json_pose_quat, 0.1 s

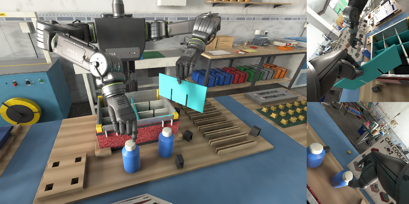R 697 -58 172, 1 0 -100, 97 26 1, 31, tips 13 9 105, 13 69 105, 5 36 62, -8 34 56, -18 33 50. L 570 159 259, 8 -6 -99, -56 83 -10, 0, tips 13 -33 104, 14 -45 105, 6 -38 53, -9 -35 47, -18 -35 43. Base. Camera 1034 -86 482, -82 25 -52, 28 96 1
{"right": {"position": [0.697, -0.058, 0.172], "rotation": [0.004, 0.609, 0.793, 0.002], "gripper": 0.031, "thumb": [0.013, 0.009, 0.105], "index": [0.013, 0.069, 0.105], "middle": [0.005, 0.036, 0.062], "ring": [-0.008, 0.034, 0.056], "little": [-0.018, 0.033, 0.050]}, "left": {"position": [0.570, 0.159, 0.259], "rotation": [0.030, -0.292, 0.955, -0.042], "gripper": 0.000, "thumb": [0.013, -0.033, 0.104], "index": [0.014, -0.045, 0.105], "middle": [0.006, -0.038, 0.053], "ring": [-0.009, -0.035, 0.047], "little": [-0.018, -0.035, 0.043]}, "base": [0.000, 0.000, 0.000]}

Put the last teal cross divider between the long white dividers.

{"right": {"position": [0.698, -0.058, 0.172]}, "left": {"position": [0.537, 0.119, 0.259], "rotation": [0.025, -0.187, 0.981, -0.046], "thumb": [0.014, -0.046, 0.099], "index": [0.016, -0.034, 0.101], "ring": [-0.009, -0.036, 0.047]}}
